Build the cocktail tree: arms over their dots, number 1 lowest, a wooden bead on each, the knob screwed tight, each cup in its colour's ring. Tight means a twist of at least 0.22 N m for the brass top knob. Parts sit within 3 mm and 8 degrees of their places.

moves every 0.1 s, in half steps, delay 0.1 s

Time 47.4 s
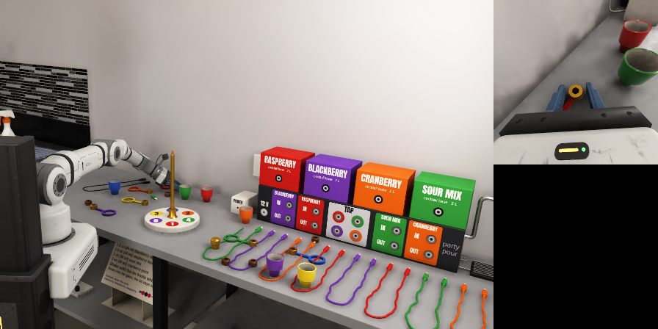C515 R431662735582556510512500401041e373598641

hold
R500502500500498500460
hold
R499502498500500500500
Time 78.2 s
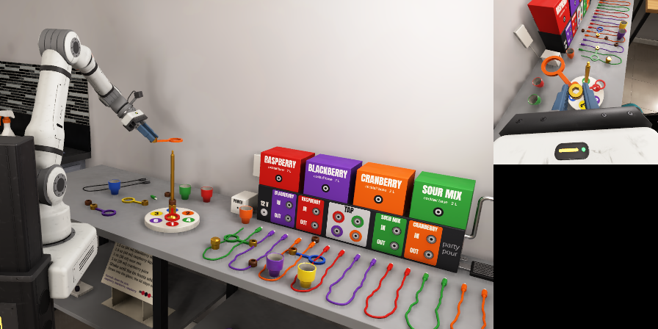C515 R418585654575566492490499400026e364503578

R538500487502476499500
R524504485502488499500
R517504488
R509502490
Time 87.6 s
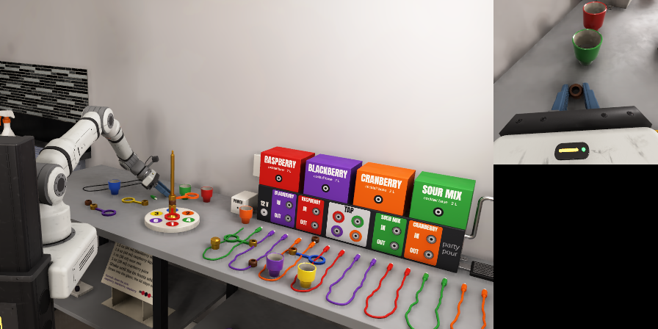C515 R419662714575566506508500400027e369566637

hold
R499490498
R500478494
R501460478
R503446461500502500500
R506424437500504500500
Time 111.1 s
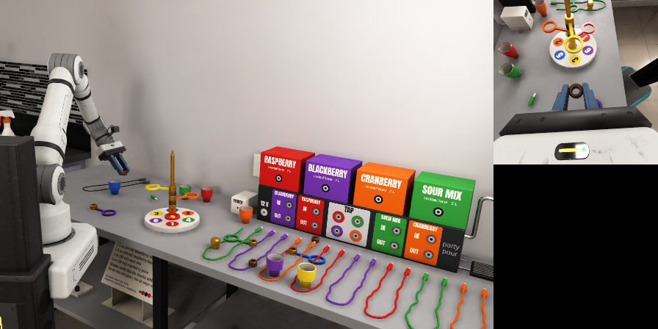C515 R387621663560575471458499409026e355521608

R606410465
R605406466
R603408467
R597412469
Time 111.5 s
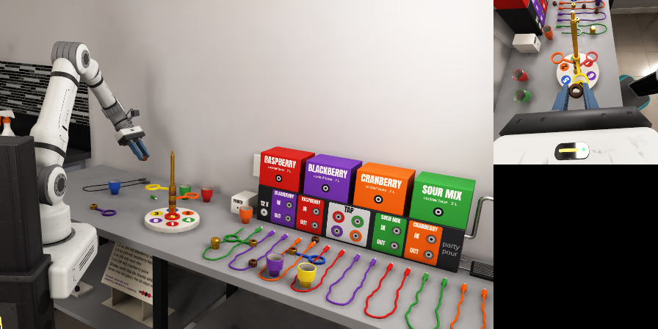C515 R408603656560575471457499410026e364512595

R589420471
R570436476
R553454482
R534472488
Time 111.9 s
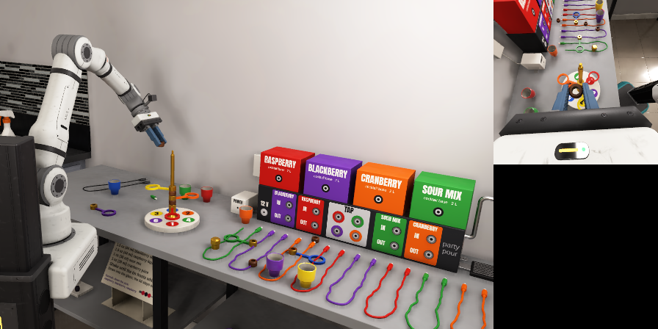C515 R425588650560575471457499409026e370507585

R523484492
R513492495
R508498497
R504500499
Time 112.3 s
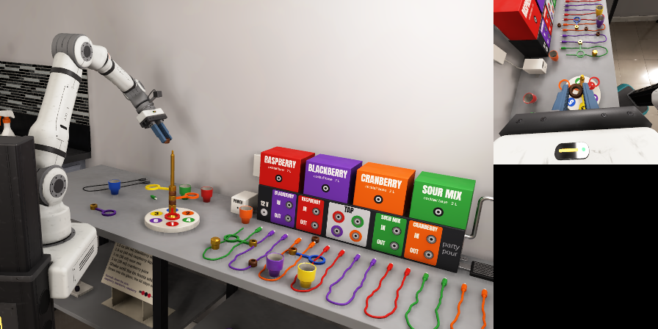C515 R429585649560575471457499410026e371506583

hold
hold
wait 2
R506500492502500499500
R514502480
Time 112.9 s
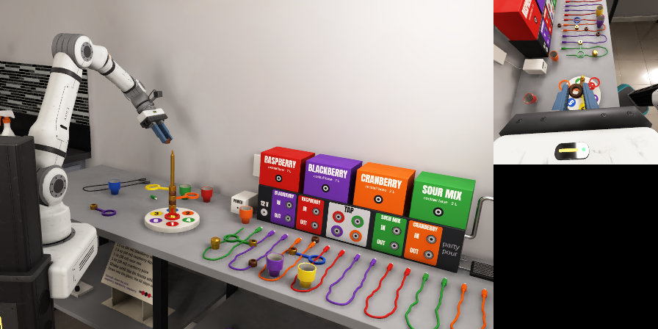C515 R430585649560575471457499409026e371506583

R527504467
R534508463
R529508469
R518508479
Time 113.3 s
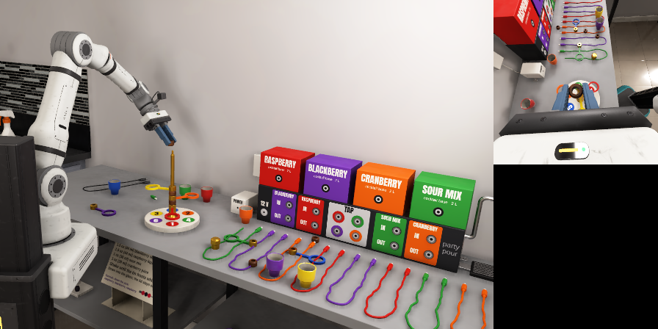C515 R435587643560575472457500410026e372504579

R509514489
R503520497
R500524500
R500524500
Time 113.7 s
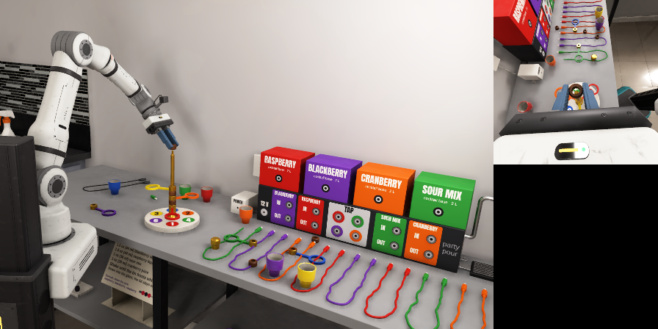C515 R437590641560575472458500409026e373504578

R500524500
R500524500
R500526500
R500534500
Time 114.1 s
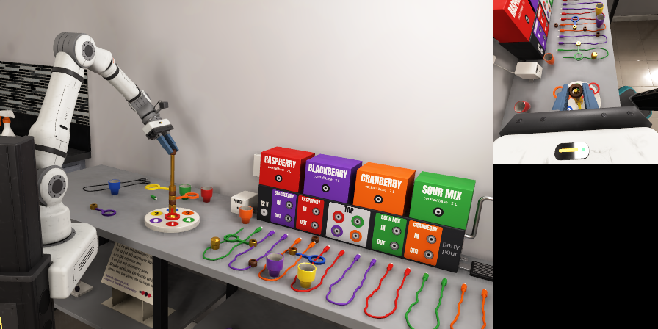C515 R437595641560575472457500410026e374505580

R500554500
R500574500
R500590500
R500594500
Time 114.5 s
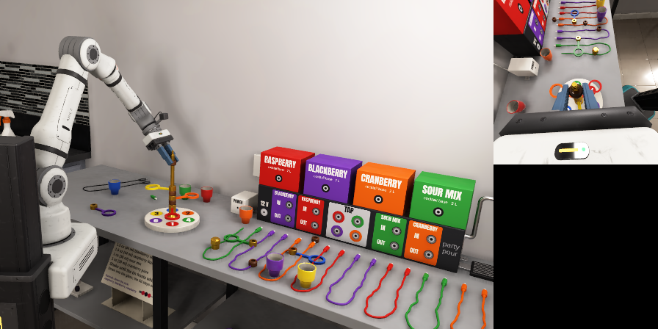C515 R437607641560574472457500410026e376507585

R500582500
R499562498
R499540498
R500526500
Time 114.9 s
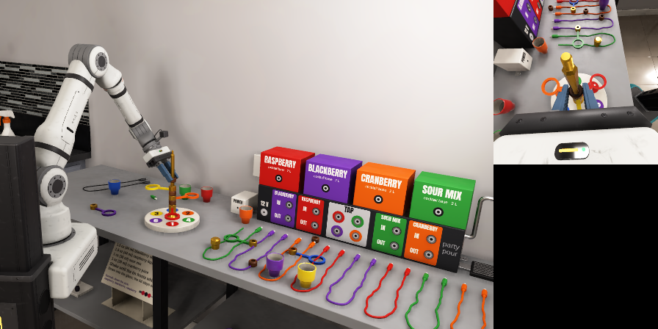C515 R437622641560574472457500409026e379513593

R500516500
R500508500
R499504498
hold
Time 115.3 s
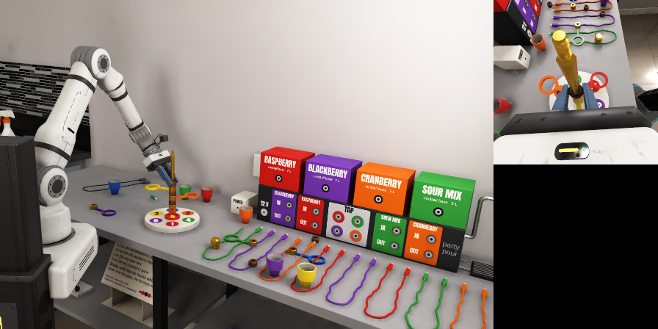C515 R437625641560575472458500409026e380514596

hold
hold
R500500500500500500516
hold
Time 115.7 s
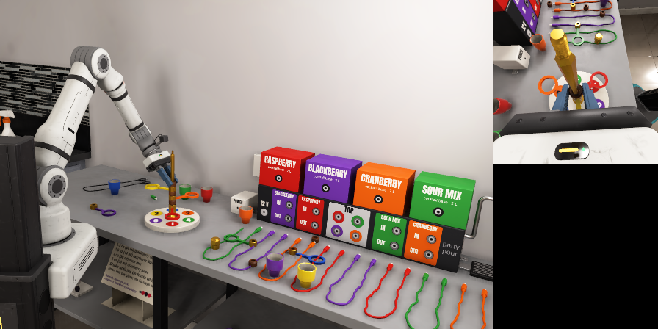C515 R437625641560575472458500409026e380514596

hold
hold
R500498500
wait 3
R492492503
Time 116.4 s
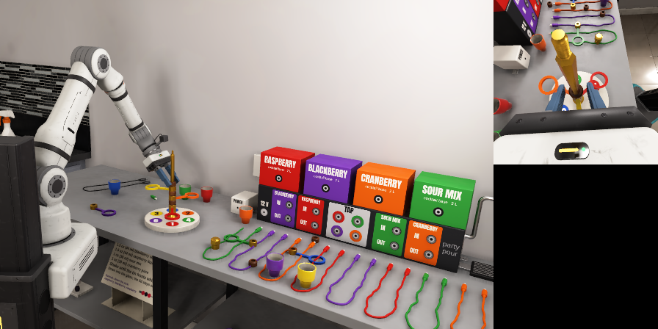C515 R437625641560575472458500409042e380514596

R482478508
R465456516
R452436519500500500494
R441414514503498503500
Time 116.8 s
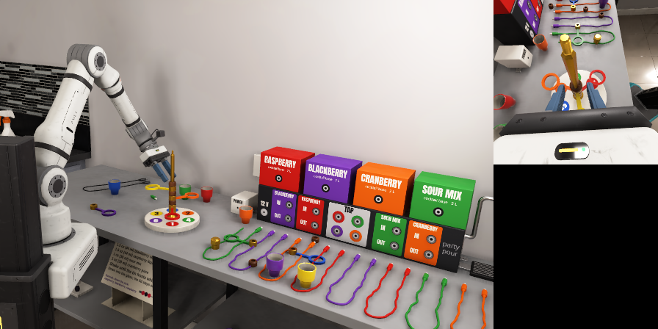C515 R432619643560575472458500409042e377513594

R438396504505494507500
R448392478506490513500
R467402452507486519500
R494420428508484523500
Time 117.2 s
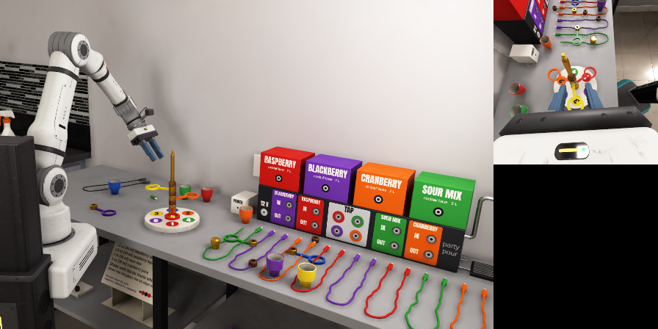C515 R421599641557579478462501407036e369505581

R519442415509482525500
R548474412508486523500
R571502418505492520500
R593532432503498516500
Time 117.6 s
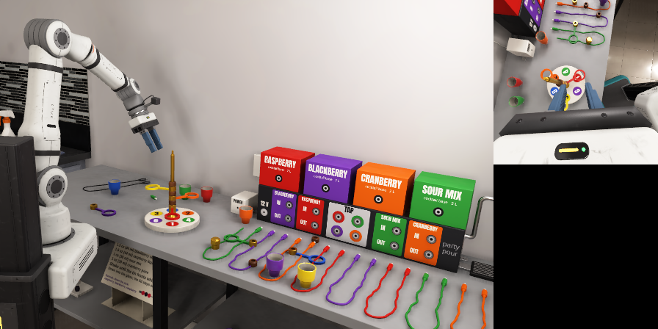C515 R426590625545588488472501404036e366498557

R606550444502502512500
R613564453501506508500
R614570463501508504500
R612578470501510502500
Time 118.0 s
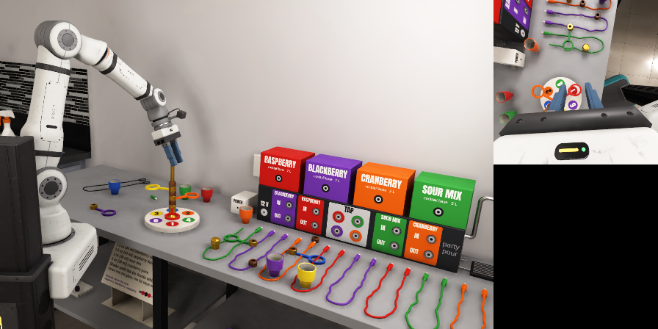C515 R447600614537592489471500404036e372498557

R612580474500510500500
R612582476500512500500
R611584479500512500500
R611586479499512498500
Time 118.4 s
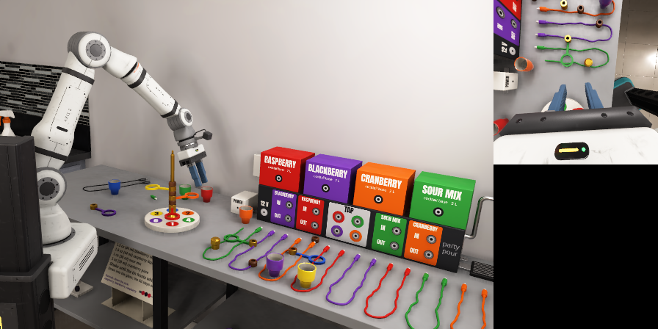C515 R470616608535593487463500407036e389504567

R609586479499510498500
R607588480499510498500
R604590481500510500500
R595590482500510500500
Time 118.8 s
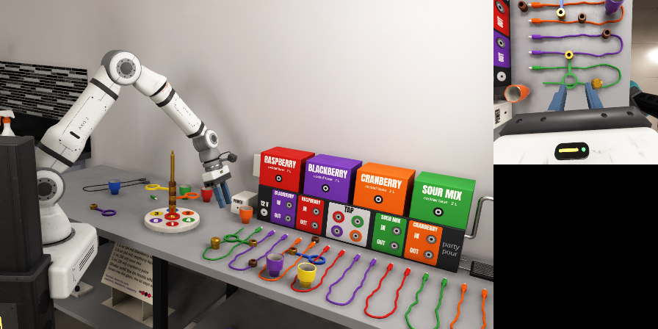C515 R491633604534593484457500410036e409516574

R581582485500508500500
R560566490499506498500
R540550494499504498500
R522534497
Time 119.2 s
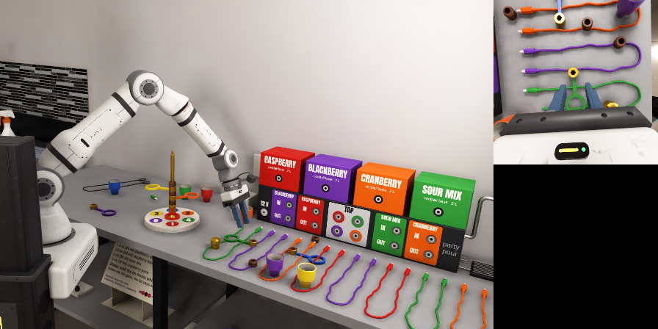C515 R506648601533593482452500412036e425529577

R512524498
R504514499
R500508500
R500504500
